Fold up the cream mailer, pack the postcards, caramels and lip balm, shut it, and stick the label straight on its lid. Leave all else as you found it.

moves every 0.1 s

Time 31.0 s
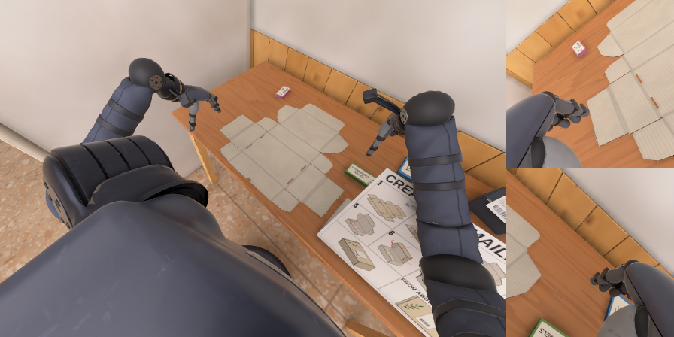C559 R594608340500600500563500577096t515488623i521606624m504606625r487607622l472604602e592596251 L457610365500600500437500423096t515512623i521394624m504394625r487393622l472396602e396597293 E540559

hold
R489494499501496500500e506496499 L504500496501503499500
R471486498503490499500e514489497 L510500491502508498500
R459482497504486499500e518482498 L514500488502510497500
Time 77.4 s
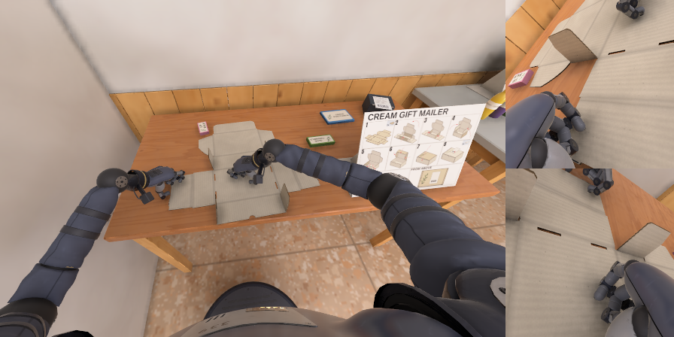C551 R489647354500600501405499532030t516516607i516578607m506543575r490540566l479539559e581593309 L424647345505599509445511418030t515484607i516422608m506457575r490460566l478461559e390612246 E493551

L503502502
hold
R502512499
Rt502497501 L503502502
L503501502t502499499
L504499502
Ri499504501 L504496503t503499499
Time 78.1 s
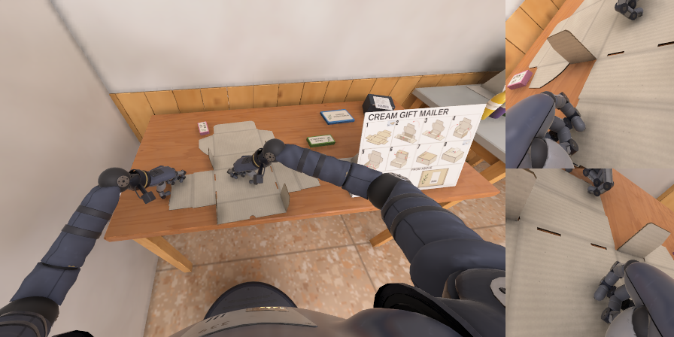C551 R489647354500600501405500532030t516516607i516578608m506543575r490540566l479539559e582593309 L425646345505599509444510418031t514485607i516422608m506457575r490460566l478461559e391612246 E493551

L504494503
Rt502498500i499504501 L505492502t504498499
L506490502
L507489503
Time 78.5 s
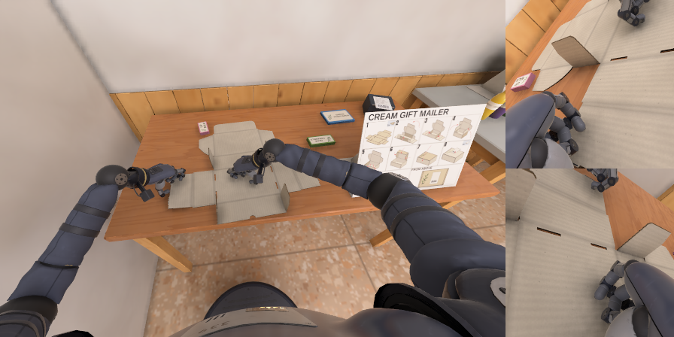C551 R489647354500600501405500532031t516515607i516579607m506543575r490540566l479539559e582593309 L425643345505599509444511418031t514485607i516422608m506457575r490460566l478461559e390611246 E493551

L509488503t505498498
Rt502499500 L510487503
L512487504
Ri500502501 L509487504499500500500t499501500
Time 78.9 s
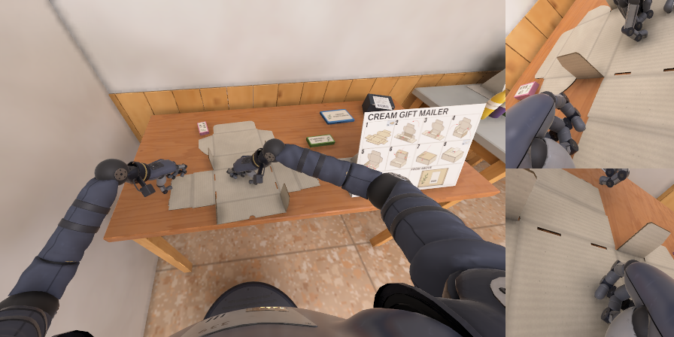C551 R489647354500600501405499532031t516516607i516580607m506543575r490540566l479539559e581593309 L428637345506599509444511418028t519482606i516422608m506457575r490460566l479461559e390611249 E493551

R501512499i500501502 L509488503499502500500t498502501
Ri500500502 L512489502500506500500
L515490502500511500500t498501500
Rt501498501 L517491501500516499500
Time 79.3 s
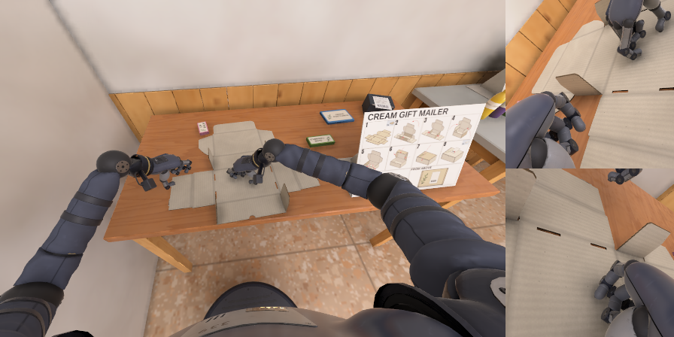C551 R489647354500600501405499532031t516516607i516579608m506543575r490540566l479539559e581593309 L434632346506599508437510423030t517484607i516422608m506457575r490460566l479461559e390609253 E493551

Ri499500501 L517493501500518499500
L518496501500518500500
L517499501499518500500
R502512499 L514505500499519500500
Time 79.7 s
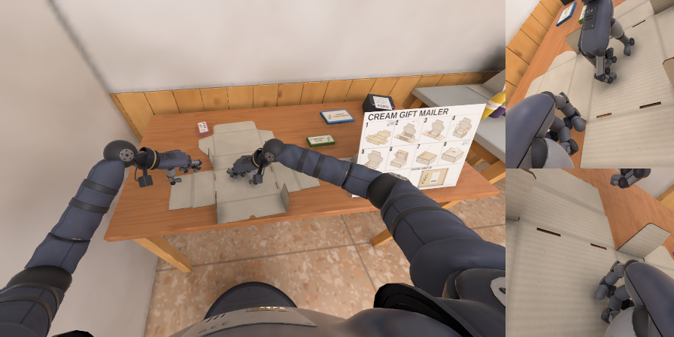C551 R489647354500600501405499532031t516515607i516579608m506543575r490540566l479539559e581593309 L442629345508599506418510443030t516484607i516422608m506457575r490460566l478461559e392608261 E493551

Ri500500501 L511508500500517500500
Rt501499500 L506506500500510499500
hold
Rt501500500
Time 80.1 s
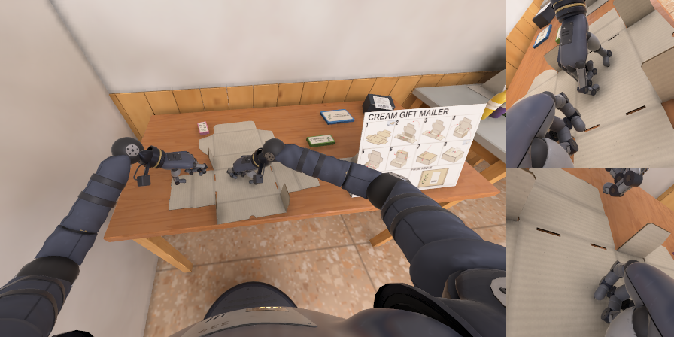C551 R489647354500600501405500532031t516515607i516579608m506543575r490540566l479539559e581593309 L445631345510599505410511458030t516484607i516422608m506457575r490460566l479461559e394607264 E493551

R503512498i499499501 L500501502
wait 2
R502512499
Ri500498500
Rt501500500 L499502502
hold
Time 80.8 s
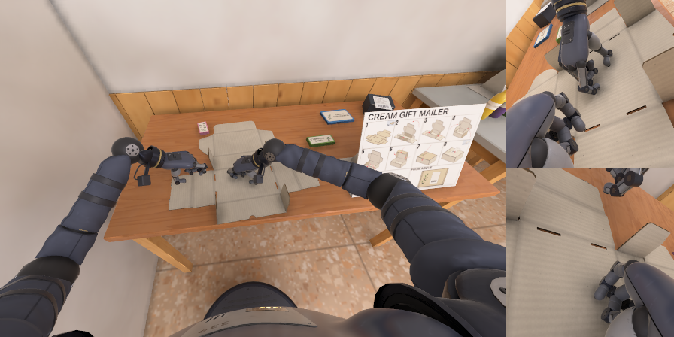C551 R489647354500600501405500532030t516516607i516578607m506543575r490540566l479539559e582593309 L445631345510599505410511457030t516484607i516422608m506457575r490460566l478461559e394607264 E493551

hold
L499501501
hold
Ri500498501 L494501501500496501500
L484501501500489500500
L477500501499484500500
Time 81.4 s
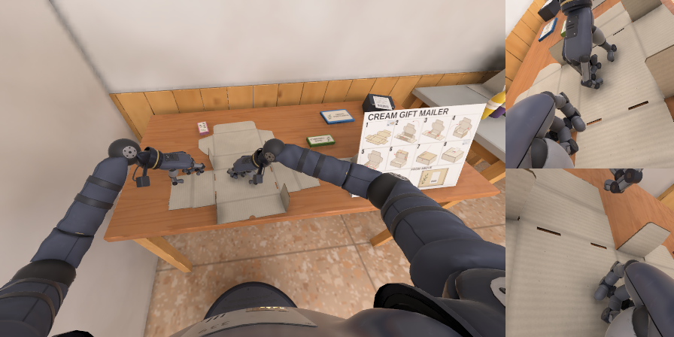C551 R489647354500600501405500533030t516516607i516578607m506543575r490540566l479539559e581593309 L441631345509599506414511451030t516484607i516422608m506457575r490460566l479461559e392607261 E493551

L474500501499482500500
L475503501500482500500
L474508501500482500500
L474515501500483500500
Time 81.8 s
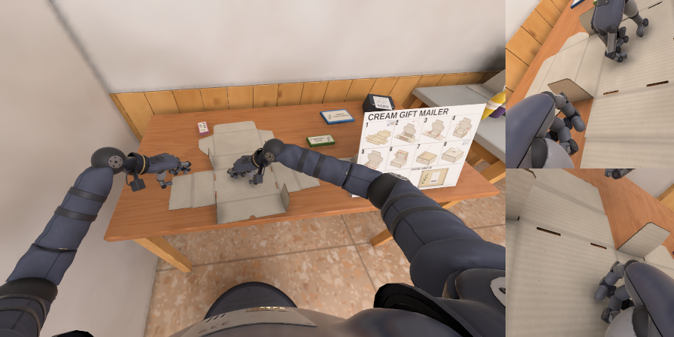C551 R489647354500600501405500533030t516516607i516578608m506543575r490540566l479539559e581593309 L430632345507599508430511429030t516484607i516422608m506457575r490460566l479461559e388607253 E493551

L475523500500484500500e500508479
L481527500500488500500
Rt500500501 L490527501500494500500
Ri500499501 L496522501500498501500
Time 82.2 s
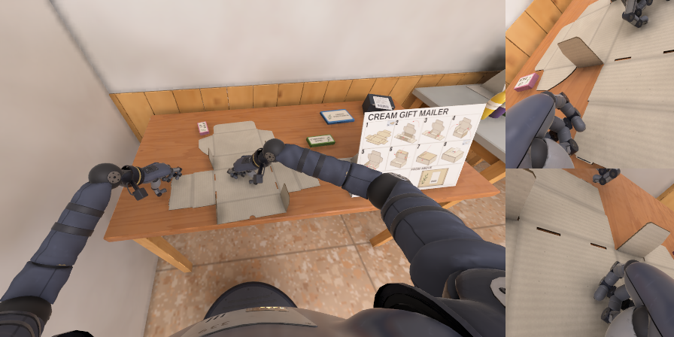C551 R489647354500600501405500533030t516516607i516578608m506543575r490540566l479539559e582593309 L422641344507599509444511418030t516484607i516422608m506457575r490460566l478461559e389611245 E493551

L500515501
Ri500499500 L504509502
L508504503
L508502503
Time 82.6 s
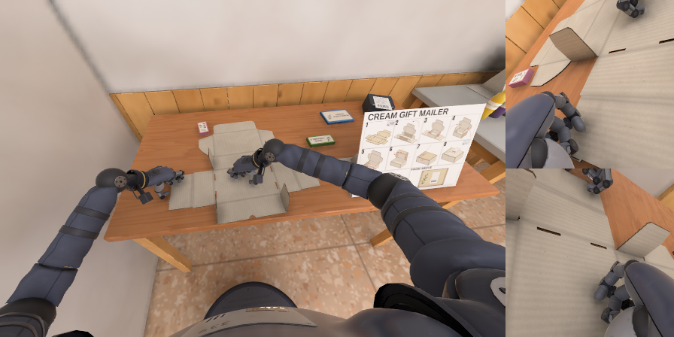C551 R489647354500600501405500533029t516516607i516578607m506543575r490540566l479539559e582593309 L423647345506599509444511418030t515484607i516422608m506457575r490460566l479461559e390612245 E493551

Rt500499500
Ri500500501 Lt501500500
Rt499499501 L502502502t502500500
hold
L502501502
L502500502t503499500
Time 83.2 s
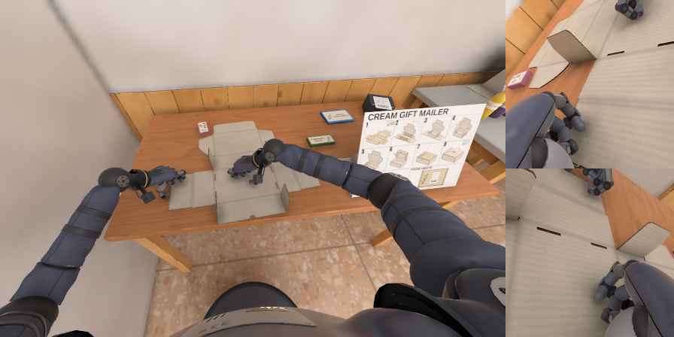C551 R489647354500600501406500533029t516516607i516577607m506543575r490540566l479539559e582593309 L424646345505599509444510418031t514485607i516422608m506457575r490460566l479461559e390612246 E493551

Ri499501501 L503498502
L503495502
L503493503t504498499
Rt498499501 L504492503
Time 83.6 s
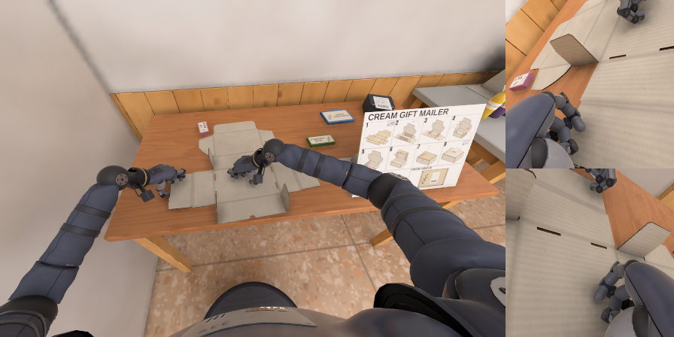C551 R489647354500600501406500533029t516516607i516577607m506543575r490540566l479539559e582593309 L425644345505599509444510418031t514485608i516422608m506457575r490460566l479461559e390612246 E493551

Ri499502501 L505490503
L507488503t505497498
L509487503
L511487504
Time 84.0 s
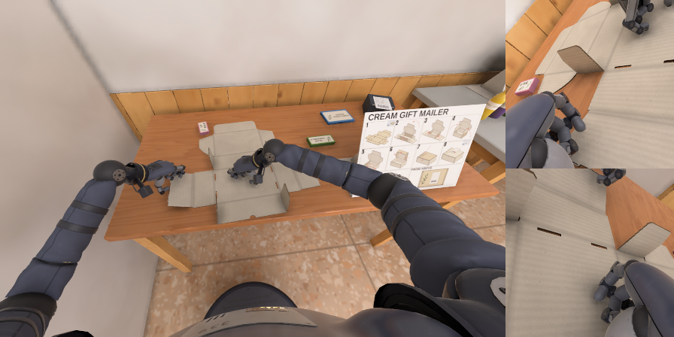C551 R489647354500600501406500533030t515516607i516577607m506543575r490540566l479539559e582593309 L426639345505599509444510418031t515484607i516422608m506457575r490460566l479461559e390611248 E493551

L513488504t505497498
Ri499502501 L514488504499501499500t504499499
Rt498499501 L512488503500504500500t498501500
Ri499502501 L513489502500508500500t497502501
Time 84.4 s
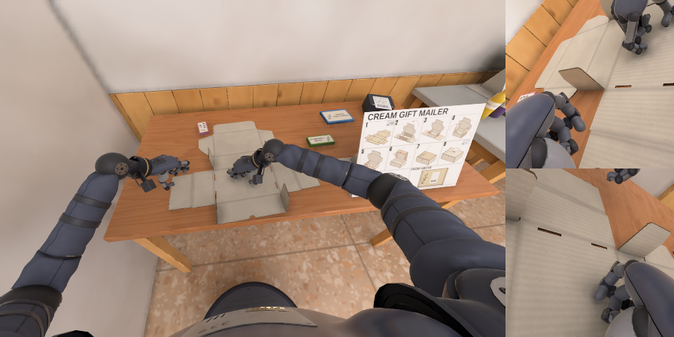C551 R489647354500600501406500533029t515516607i516578607m506543575r490540566l479539559e581593309 L432633346506599509440511420029t518482606i516422608m506457575r490460566l479461559e390610251 E493551

L515491502499513500500
L517492503500517500500
Rt498498501 L518495501500519500500t499501500
L517498500499518499500
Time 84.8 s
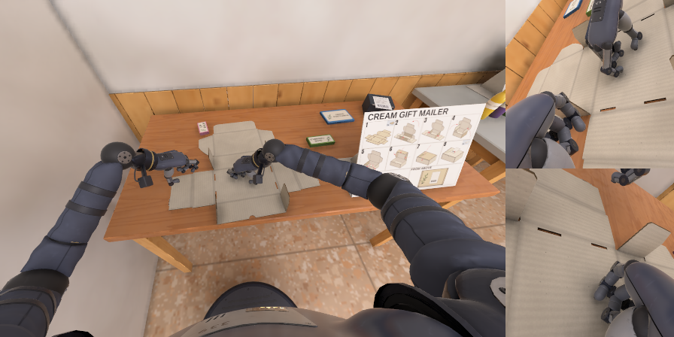C551 R489647354500600501406500533029t515516607i516578607m506543575r490540566l479539559e581593309 L440629346508599507422510438030t516484607i516422608m506457575r490460566l478461559e391608258 E493551

L515502501499518499500
L513507500500518500500
L509508500500514500500
hold
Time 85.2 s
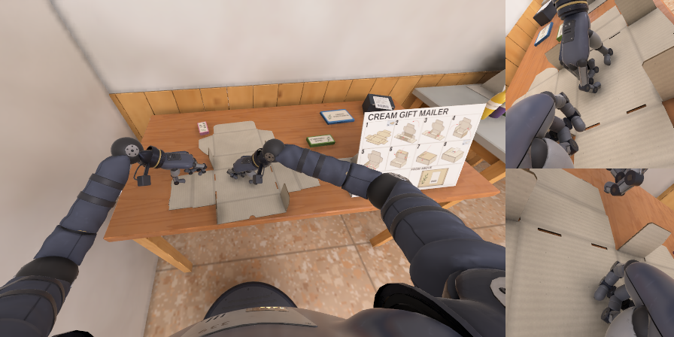C551 R489647354500600501406500533030t515516607i516578607m506543575r490540566l479539559e581593309 L445631345509599505410511457030t516484607i516422608m506457575r490460566l479461559e393607263 E493551

hold
L500501502500500500500
Ri499503501
L495502502500496500500
R502512500 L484504502499489500500
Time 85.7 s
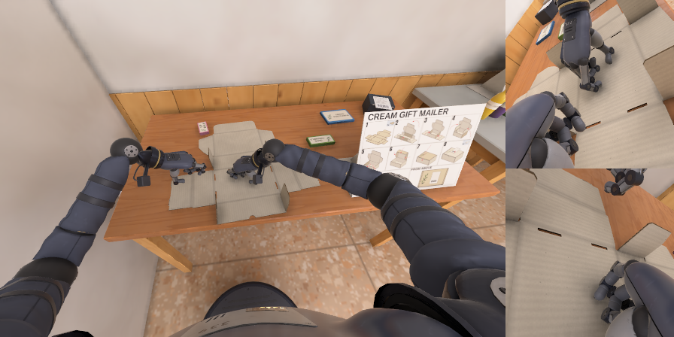C551 R489647354500600501406500533030t515516607i516578607m506543575r490540566l479539559e581593309 L443632345509599505412511453030t516484607i516422608m506457575r490460566l479461559e393607263 E493551

R502513500 L477505501499484500500
L475505501500482500500
R501514500 L474506501500482500500
L474509502500482500500
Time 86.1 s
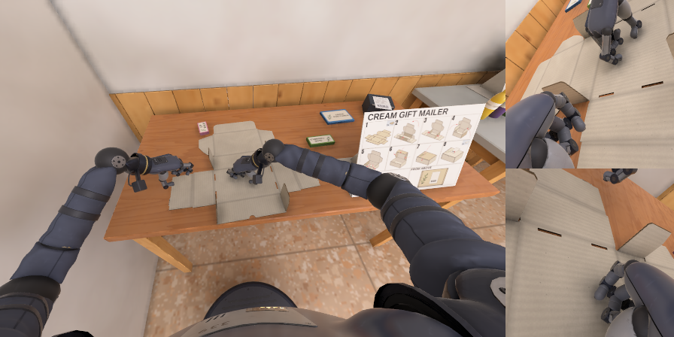C551 R489647354500600501406500533030t514516607i516578607m506543575r490540566l479539559e581593310 L432633345508599507428511432030t516484607i516422608m506457575r490460566l479461559e389608255 E493551

L474514502500483500500
R502515500t499499501 L475519501500484500500
Ri499502502 L480522501500487500500
L489524501500493500500
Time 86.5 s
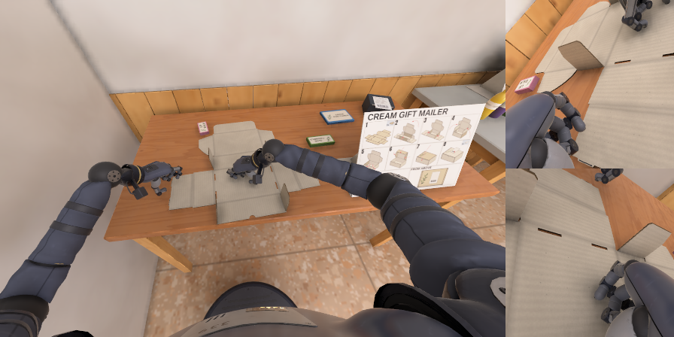C551 R489647354500600501406500533030t514516607i516578607m506543575r490540566l479539559e581593310 L422641345506599509444511418030t516484607i516422608m506457575r490460566l479461559e387609247 E493551

R501516500i499501502 L497522502
L501516503e507506499
R501517500 L503510503
L507505503
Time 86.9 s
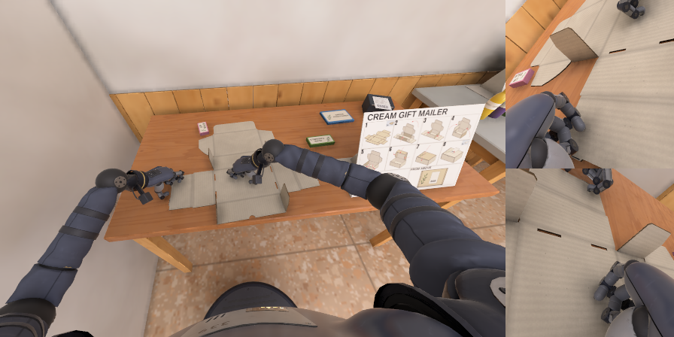C551 R488647354500600501406500533031t514515607i516578608m506543575r490540566l479539559e581594310 L423647345506599509445511418030t516484607i516422608m506457575r490460566l479461559e390612245 E493551

Rt500500501 L507502503
R502518500498499500500 L504502504499500500500
Rt500501501
Ri500502501 Lt502499500
hold
L502502503t503498499
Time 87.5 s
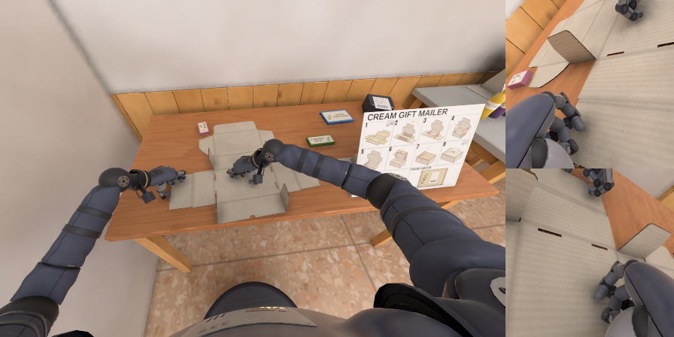C551 R489647354500600501405500532030t515516607i516578608m506543575r490540566l479539559e581594310 L424647345506599509445510417031t514485607i516422608m506457575r490460566l479461559e390612246 E493551

R499518499t500501501 L503502504
L504500504
L505499504
L505497504
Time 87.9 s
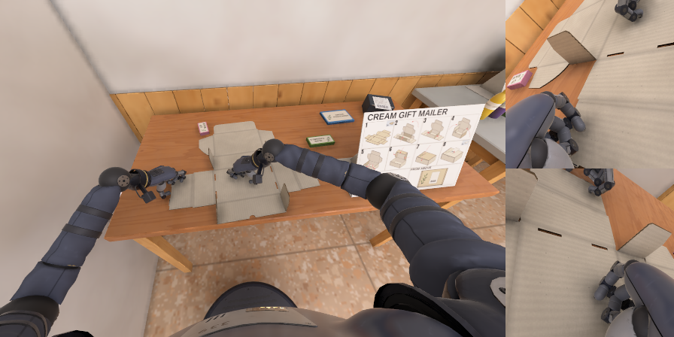C551 R489647354500600501405500533030t514516607i516578607m506543575r490540566l479539559e581594310 L425646345505599509444510418031t514485608i516422608m506457575r490460566l479461559e390612247 E493551

L505496504t504497499
L506494504t505497498
L506493504
L507492505t506496498
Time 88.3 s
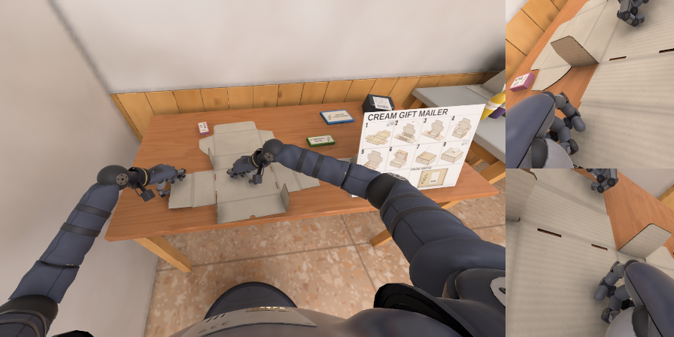C551 R489647354500600501405500533029t514516607i516577607m506543575r490540566l479539559e581594310 L425644345505599509444510418032t513485608i516422608m506457575r490460566l479461559e390611247 E493551

Ri499503502 L508490505t507496497
L509492504
L508497504t507495497
hold
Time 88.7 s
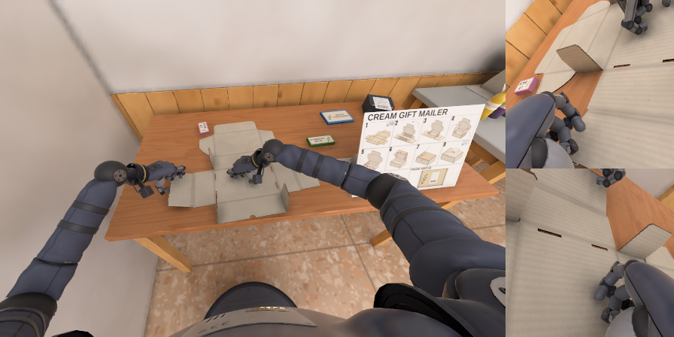C551 R489647354500600501405500533029t514516607i516577607m506543575r490540566l479539559e581594310 L426640345505599509444510418030t514484607i516422608m506457575r490460566l479461559e390611248 E493551

Rt501500501
hold
L509500505t507497498
Ri499504502 L512495506
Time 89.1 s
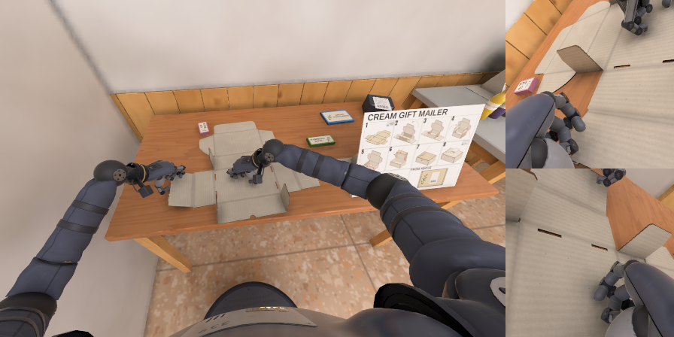C551 R489647354500600501405500533029t514516607i516577607m506543575r490540566l479539559e581594310 L426639345505600509444510418030t515484607i516422608m506457575r490460566l479461559e390611249 E493551

L515491506500500499500
L518490506500501499500
L519492506500504499500
R500517499 L521494505500508499500
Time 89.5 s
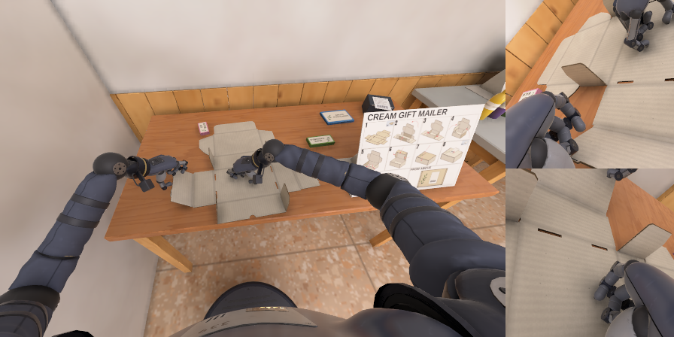C551 R489647355500600501405499532029t514517607i516578607m506543575r490540566l479539559e581594310 L430633346505599509441511420029t517482606i516422608m506457575r490460566l479461559e390609253 E493551

R501517499 L522497504499513499500
Rt501499502 L521499502499516499500
R502517500t502498502 L520500501500518499500t502502500
L520502501500519499500t501504500
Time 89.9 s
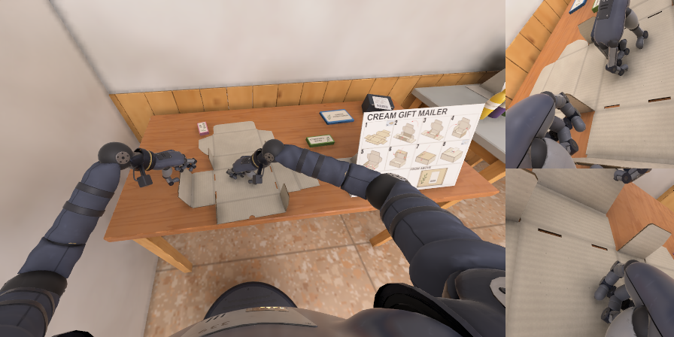C551 R488647354500600501405499532029t514517607i516578607m506543575r490540566l479539559e581594310 L438629346508599507425511435025t519479605i516422608m506457575r490460566l479461559e391608259 E493551

L518506500499518500500t501505501
L515512499499518500500t501505501
Rt501497502 L511514499499515499500t501506501
Lt499505501
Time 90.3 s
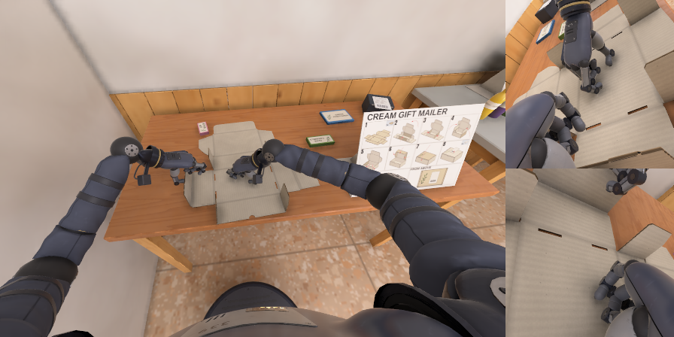C551 R488647354500600501405499532029t514517607i516578607m506543575r490540566l479539559e581594310 L444631345509599504411510456030t520484607i516422608m506457575r490460566l479461559e393607264 E493551

Lt498503500
R502517499 L499502503500500500500t498502499
Ri499504503 L500502503t498500499
Rt501497502 L500502503t498500499
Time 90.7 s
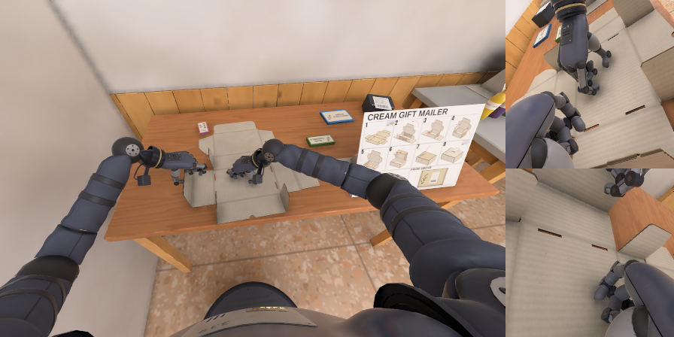C551 R488647354500600501405499532029t514517607i516578607m506543575r490540566l479539559e581594310 L445631345509599505410511458032t517486607i516422608m506457575r490460566l479461559e394607264 E493551

L500503502500502500500t498500500i500505500
L499505500499508503500t499499500
L498507499498513505500i501505500
Ri499505502 L497505500498510503500i501505500
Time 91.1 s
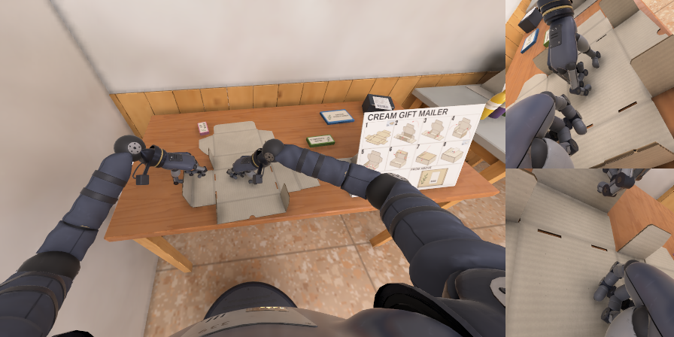C551 R488647354499600501405499532029t514516607i516577608m506543575r490540566l479539559e581594310 L444633344506600503406507468029t516485607i516427608m506457575r490460566l479461559e394606267 E493551

L497503501i501505500
L497502501i500505500
L497502501i500505500
Ri499506502 L497502502i500505500
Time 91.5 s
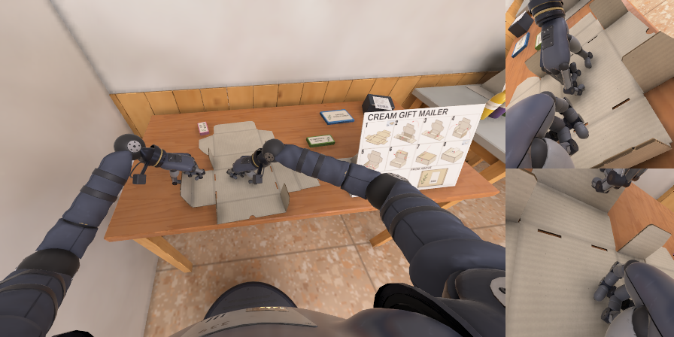C551 R488647354500600501405499532029t514516607i516577608m506543575r490540566l479539559e581594310 L443633343505600502405506471026t516485607i517433608m506457575r490460566l479461559e394605267 E493551

L497502502i500505500
Rt502497502 L496502501i501505500
L496502501i501505500
L497502501i501505500
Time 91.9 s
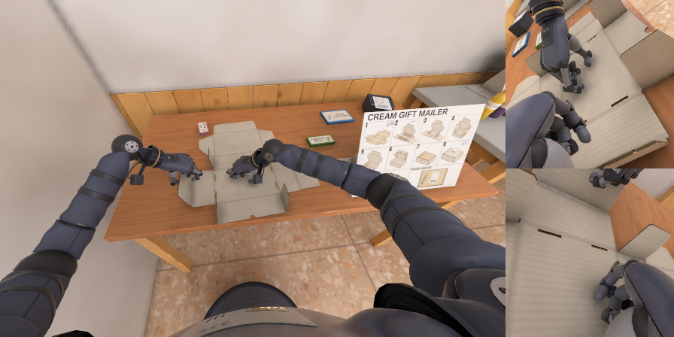C551 R488647354500600501405499532029t514516607i516578608m506543575r490540566l479539559e581594310 L442633343505600502405506471023t516485607i518439608m506457575r490460566l479461559e393605266 E493551

L497502501i500505500
Ri499506502 L496502501i500505500
L496502502i500505500
L497502502i501505500
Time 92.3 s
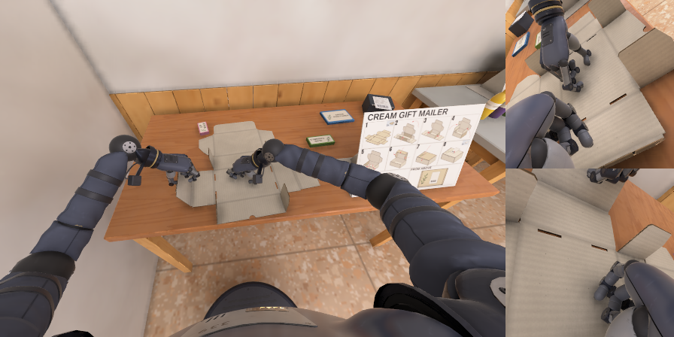C551 R488647354500600501405499532030t514516607i516578608m506543575r490540566l479539559e581594310 L440633343505600502405506471020t516485607i519444608m506457575r490460566l479461559e392605265 E493551

L497502501i500501499
L497502501t500493499i501505496m500500498r500500499l500500499
Rt501496503 L498502502t501484497i502511492m500500497r500500497l501500497
Lt502476493i504517487m500500497
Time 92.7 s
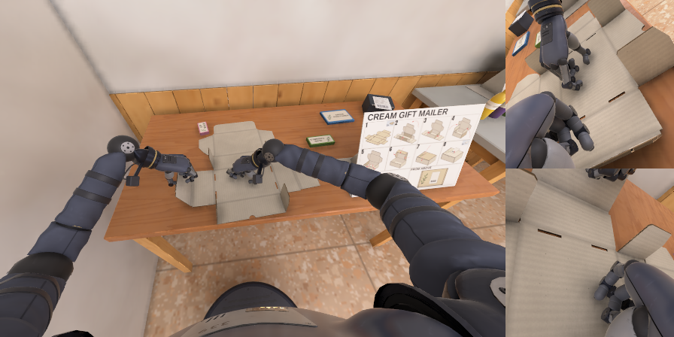C551 R488647354500600501405499532030t514516607i516578608m506543575r490540566l479539559e581594310 L439633342505600502405506471010t516479607i520451604m506457573r490460565l479461558e392605265 E493551

L500501502t502479493i503514489m500500497r500500497l501499497
L501497502499500501500t503481493i503515492m500500497r500500497l501500498
L502493501t503478489m500500497l500500498
L503491501t504478487i504516489m500500497r500500497l500500498
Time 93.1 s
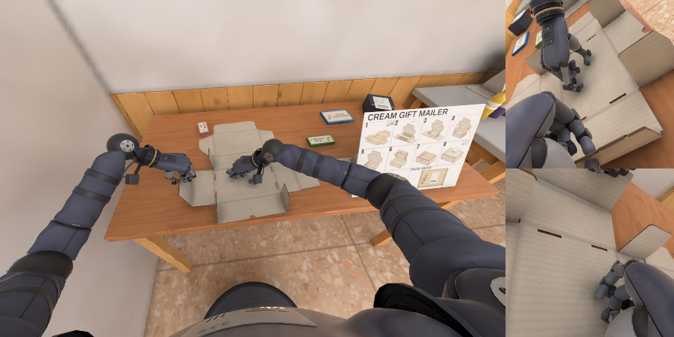C551 R488647354500600501405499532030t514516607i516579608m506543575r490540566l479539559e581594310 L440631342505600501405505471000t516469608i520455604m506457569r490460561l479461555e391604266 E493551

Ri499504502 L503489502500500501500t504478484i505517484m500500497l500500498
L504487503i505518482m500500497r500499497l500499498
L506485503499500501500m500500497l500499498
L508484503499500502500
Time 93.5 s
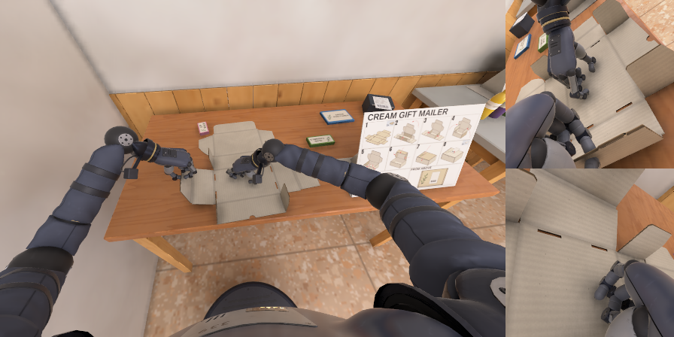C551 R488647354500600501405499532030t514516607i516579608m506543575r490540566l479539559e581594310 L442625342504600501404504471000t516468609i520454606m507457565r490459558l479460553e392602268 E493551

L511484504m500499498r500499498l500499499
L514484505
L516483505499499502500
Ri499503502 L518485505m500499499r499499499l500499499
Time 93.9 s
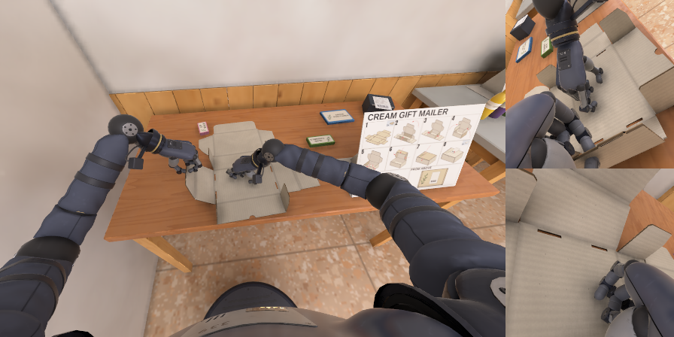C551 R488647354500600501405499532030t514516607i516579608m506543575r490540566l479539559e581594310 L448618343501600500404501470000t516467609i520454606m507456564r490458557l478459552e394600274 E493551

L520486506499500502500
Rt501497503 L522488506
L523491506500500501500
L522493506500500502500i505519480r500499500
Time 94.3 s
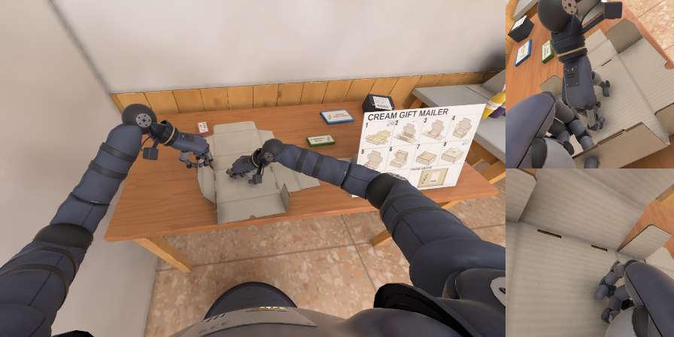C551 R488647354500600501405499532030t514516607i516578608m506543575r490540566l479539559e581594309 L457614345499600499404499471000t516467609i520454606m507455563r490458556l478458551e399599280 E493551

L519495505
L511497504
L505497503t504481484i506520479
hold
